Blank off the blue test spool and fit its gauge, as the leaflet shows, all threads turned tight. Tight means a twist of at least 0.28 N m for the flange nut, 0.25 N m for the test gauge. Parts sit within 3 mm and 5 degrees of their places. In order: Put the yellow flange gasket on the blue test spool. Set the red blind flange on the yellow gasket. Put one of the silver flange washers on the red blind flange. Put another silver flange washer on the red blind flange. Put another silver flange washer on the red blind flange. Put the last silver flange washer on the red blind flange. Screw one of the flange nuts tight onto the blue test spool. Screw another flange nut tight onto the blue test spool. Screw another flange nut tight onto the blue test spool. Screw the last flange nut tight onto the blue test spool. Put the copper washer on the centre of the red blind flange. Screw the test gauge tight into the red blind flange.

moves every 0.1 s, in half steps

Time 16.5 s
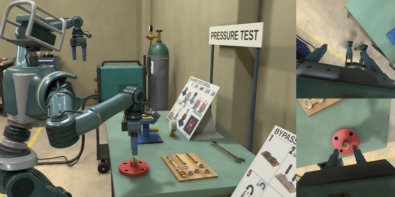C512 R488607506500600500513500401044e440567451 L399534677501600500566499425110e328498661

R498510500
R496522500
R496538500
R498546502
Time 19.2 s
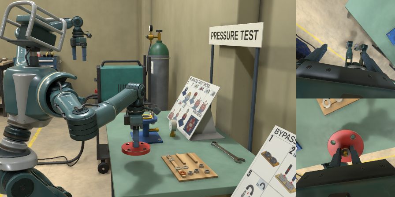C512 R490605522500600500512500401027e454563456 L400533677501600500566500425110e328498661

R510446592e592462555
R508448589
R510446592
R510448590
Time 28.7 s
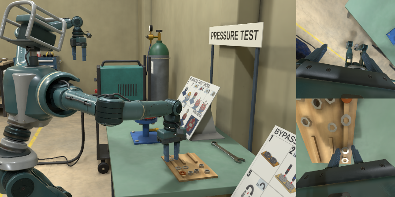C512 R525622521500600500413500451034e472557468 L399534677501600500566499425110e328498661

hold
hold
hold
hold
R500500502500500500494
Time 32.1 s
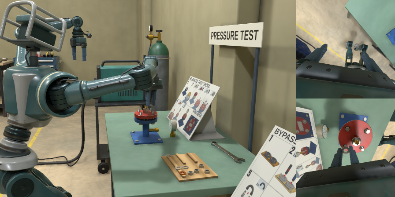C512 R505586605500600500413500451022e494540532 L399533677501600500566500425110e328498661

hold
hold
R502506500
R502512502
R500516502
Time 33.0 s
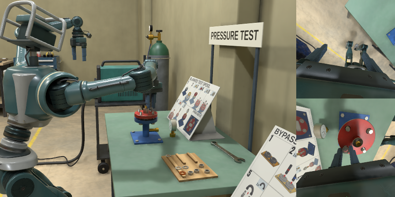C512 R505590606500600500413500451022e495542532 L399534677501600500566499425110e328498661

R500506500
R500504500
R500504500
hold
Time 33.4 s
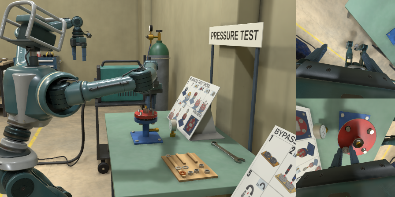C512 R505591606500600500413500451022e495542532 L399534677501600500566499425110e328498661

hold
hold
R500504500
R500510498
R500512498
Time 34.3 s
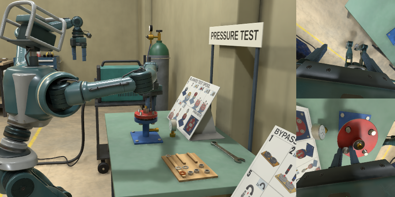C512 R505593605500600500413500451022e495543531 L399534677501600500566499425110e328498661

hold
hold
R498498500
R498480500
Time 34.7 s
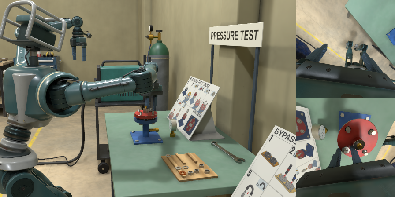C512 R505592605500600500413500451030e495543531 L399534677501600500566499425110e328498661

R500454498500500500505
R503430492
R504422478
R512440449
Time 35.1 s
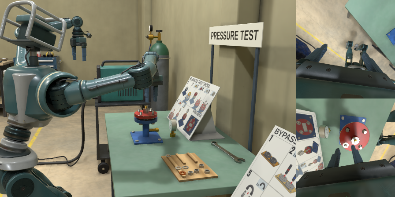C512 R506578602500600500413500451035e494538531 L399534678501600500566499425110e328498661

R522474416
R529510391e499510399
R532534377
R530550375
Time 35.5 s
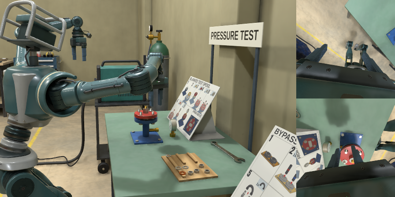C512 R511581579500600501413500451035e494540511 L399533677501600500566499425110e328498661

R530558377
R532562377
R532564377
R530562377
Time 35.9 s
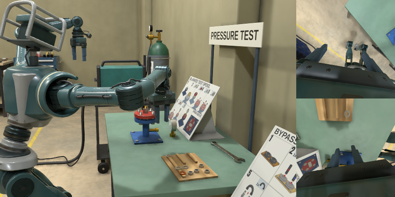C512 R517594553500600501413500451035e487549488 L399534677501600500566499425110e328498661

R530562379
R526564392
R522564412
R514562447498500498500
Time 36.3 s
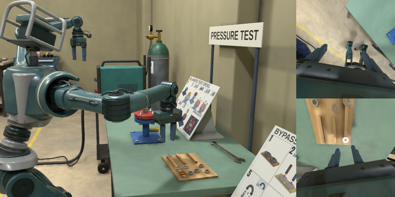C512 R522608532500600500413500451035e477555473 L399534677501600500566499425110e328498661

R506552479
R502532496
R500510500
hold
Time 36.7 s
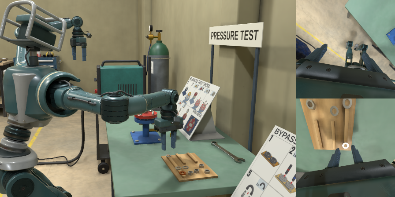C512 R522614530500600500413500451035e476556472 L399534677501600500566499425110e328498661

hold
R502514502
R502528502
R502532500
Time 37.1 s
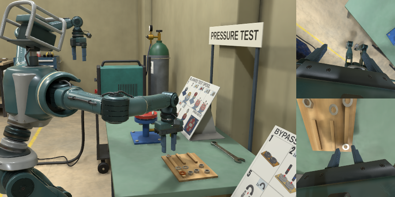C512 R522617531500600500413500451035e476556472 L399534677501600500566499425110e328498661

R500528500
R500522500
R500516502
R500510500
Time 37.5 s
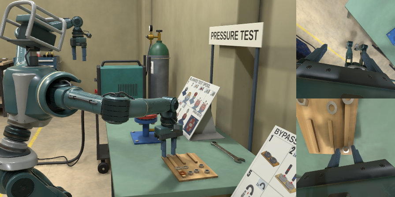C512 R522622531500600500413500451035e476556473 L399534677501600500566499425110e328498661

hold
hold
R500500500500500500481
hold
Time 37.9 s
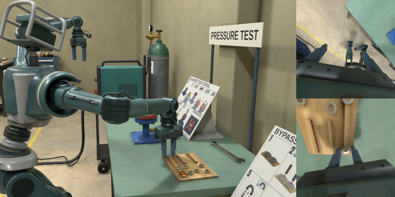C512 R523622531500600500413500451028e476556473 L399534677501600500566499425110e328498661

hold
hold
hold
hold
R498480504
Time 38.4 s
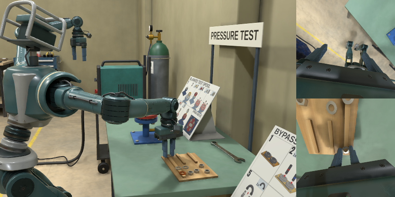C512 R522622531500600500413500451022e476556473 L399534677501600500566499425110e328498661

R493456511
R479438540
R464432570
R451432595e535478546 Le502500500
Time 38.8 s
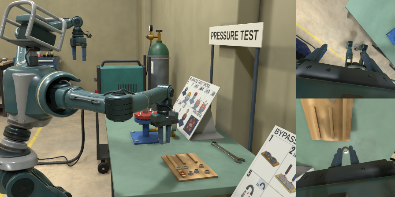C512 R517609541501600500413500451022e479555475 L399534677501600500566499425110e328498661

R442434606500500502500
R439434612
R439436612
R441438610
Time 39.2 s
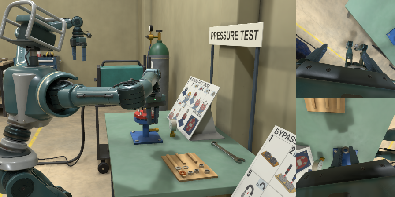C512 R505595564500600499413500451022e488549490 L399534677501600500566499425110e329498661

R441438608e532458594
R444442604e523456595
R451454593
R466480567
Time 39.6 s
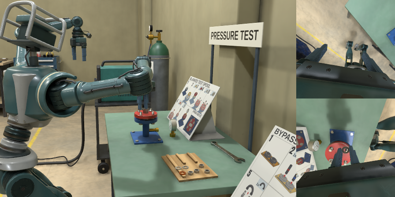C512 R494584585501600499413500451022e493541510 L399534678501600500566499425110e329498661

R482506536
R492512515
hold
hold
hold
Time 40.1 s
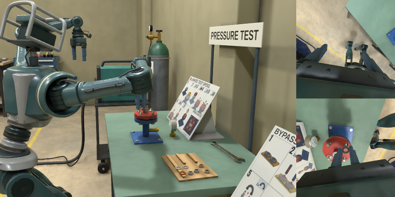C512 R493585589500600500413500451022e494540515 L399534677501600500566499425110e329498661

R500506498
R500512498
R500516498
R500516498
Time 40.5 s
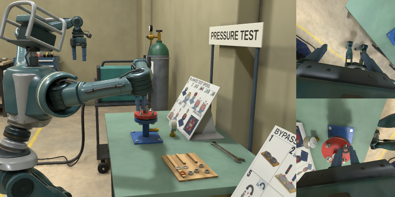C512 R493588588500600500413500451022e494541514 L399534677501600500566499425110e329498661

R500514500
R500510500
R500506500
R500506500
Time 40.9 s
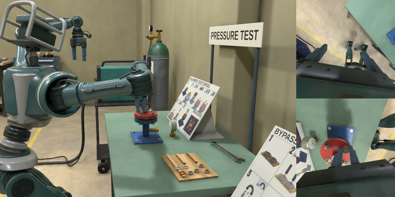C512 R493590588500600500413500451022e494542514 L399534677501600500566499425110e329498661

hold
R500504500
hold
hold
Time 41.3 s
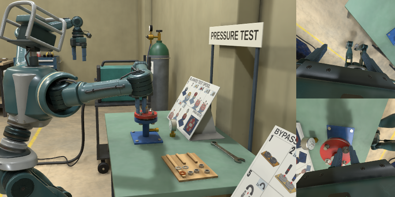C512 R493591588500600500413500451022e495543514 L399534677501600500566499425110e329498661

hold
R500504500
R500510498
R500512498
R500508500
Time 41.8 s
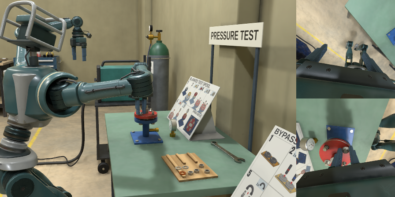C512 R493592588500600500413500451022e495543514 L399534677501600500566499425110e329498661

R500506500
R500502500500500500510
R500500500500500500508
hold
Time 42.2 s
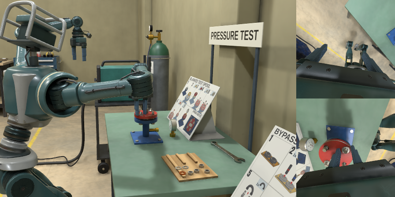C512 R493593588500600500413500451030e495544514 L399534677501600500566499425110e329498661

hold
R500498500
R500480500
R500458500500502500505
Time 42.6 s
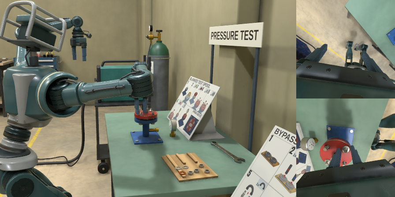C512 R493590588500600500413500451030e495543514 L399534677501600500566499425110e329498661

R503446494500510500500
R508446485500520500500
R520474464500530500500e492488463
R535506442500536500500
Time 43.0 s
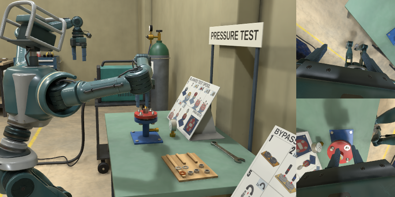C512 R496582583501600500406500466035e493540511 L399534678501600500566499425110e329498661

R550530415500538502500
R560542398500540500500
R563546390500540500500
R563544390500540500500
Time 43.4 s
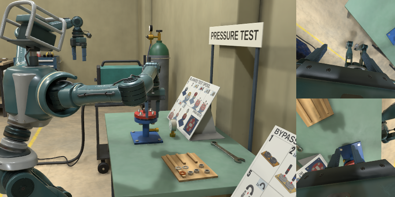C512 R508591561500600500400500494035e489546493 L399534677501600500566499425110e328498661

R565544389500540500500
R565544391500538500500
R565546389498540500500
R563544390498540500500
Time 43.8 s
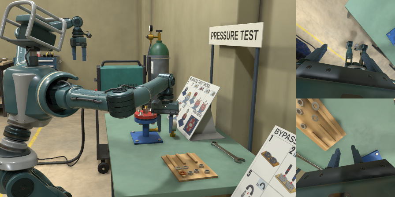C512 R521600538500600500403500523035e480553477 L399534677501600500566499425110e328498661

R565544391500540498500
R565544391500540498500
R560544396500538500500
R555544404498538500500
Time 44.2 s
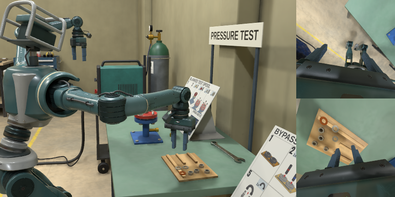C512 R533610515499600500413499550035e474555470 L399534677501600500566499425110e328498661

R540540432498530500500
R525534459500522498500
R510520485500512498500
hold
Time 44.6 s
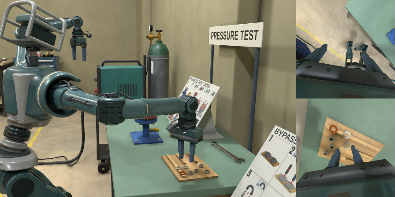C512 R538616507500600500421500562035e473556469 L399534677501600500566499425110e328498661

R500500502
hold
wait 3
R500498502
hold
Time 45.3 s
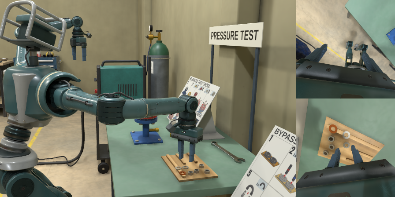C512 R538615507500600500421500562035e473556469 L399534677501600500566499425110e328498661

hold
hold
R500516502
R498530504
R498534502
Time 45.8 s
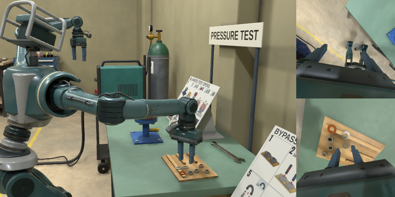C512 R537618508500600500421500562035e474556470 L399534677501600500566499425110e328498661

R498530500
R500522500
R500516500
R500510500
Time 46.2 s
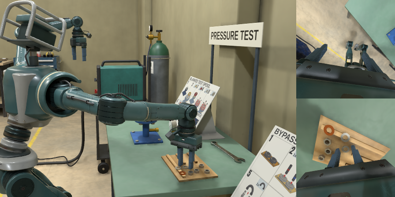C512 R537623508500600500421500562035e474557470 L399534677501600500566499425110e328498661

hold
hold
R500502500500500500481
hold
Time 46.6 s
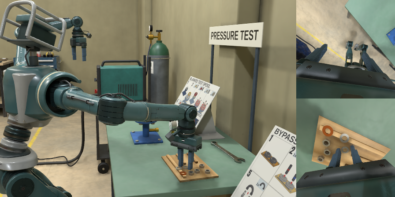C512 R537624508500600500421500562026e474557470 L399534677501600500566499425110e328498661

hold
hold
hold
hold
R500482500
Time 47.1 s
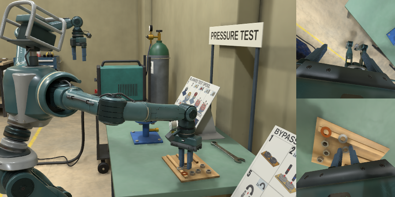C512 R537624508500600500421500562022e474557470 L399534677501600500566499425110e328498661

R497462508
R488446537
R474442569
R465444597
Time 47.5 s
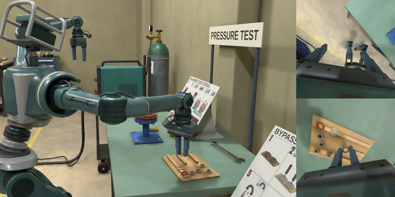C512 R534613518501600500421501562022e475556471 L399534677501600500566499425110e328498661

R459448610
R456450618
R457450616
R457450616502500502500
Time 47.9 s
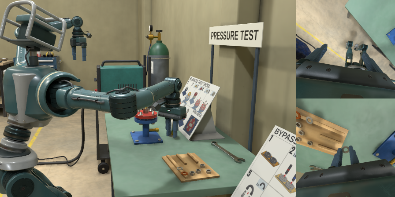C512 R525602542501600499421501562022e482554479 L399534677501600500566499425110e328498661

R454450618e540476569
R454450618
R457450616
R457452616
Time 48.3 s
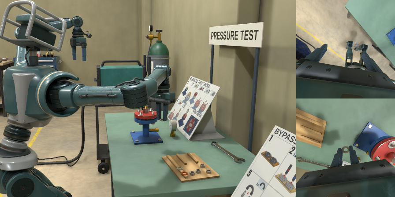C512 R516591567500600500421500562022e490549495 L399534677501600500566500425110e328498661

R457452614
R460458606
R465468593e511472584
R477490564
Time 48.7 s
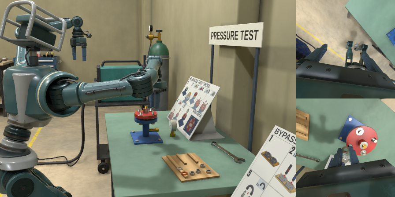C512 R509583588500600500421500562022e495544515 L399534678501600500566499425110e328498661

R488510535
R494514513
hold
hold
hold
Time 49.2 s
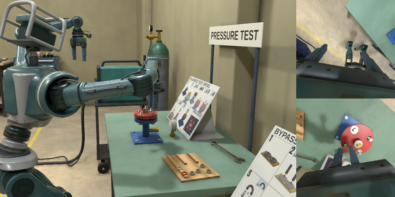C512 R508585591500600500421500562022e495544519 L399534677501600500566499425110e328498661

hold
hold
hold
R502502498
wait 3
R498504500
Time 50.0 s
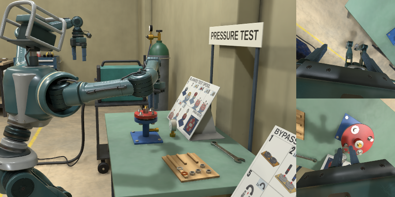C512 R508585591500600500421500562022e495544518 L399534677501600500566499425110e328498661

R498510500
R498514500
R500514500
R500512500
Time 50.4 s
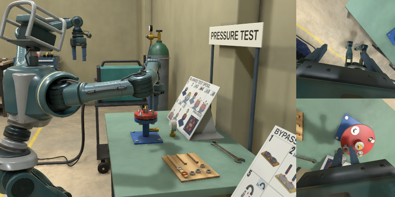C512 R508588591500600500421500562022e495545518 L399534677501600500566499425110e328498661

R500510500
R500508500
R500506500
R500504500
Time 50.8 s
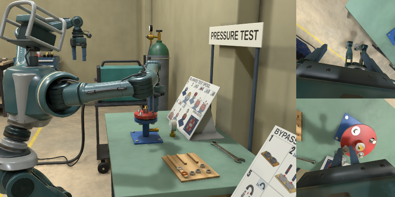C512 R508590591500600500421500562022e495546518 L399534677501600500566499425110e328498661

R500504500
hold
hold
hold
R500504500
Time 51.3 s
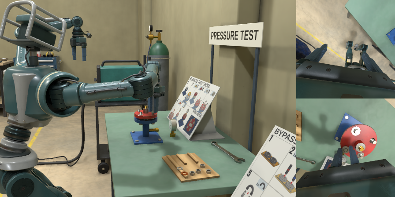C512 R508590591500600500421500562022e495546518 L399534677501600500566499425110e328498661

R500510500
R500512500
R500508500
R500506500
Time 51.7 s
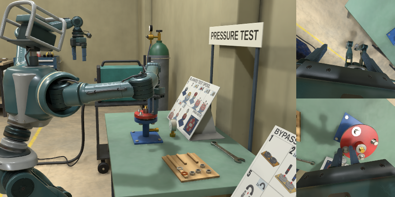C512 R507592591500600500421500562022e496547518 L399534677501600500566499425110e328498661

R500504500500500500510
R500502500500500500508
hold
hold
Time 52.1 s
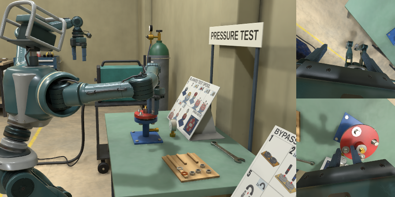C512 R507593591500600500421500562030e496547518 L399534677501600500566499425110e328498661

R500496500
R500478500
R500458500500500500505
R501446494500496500500
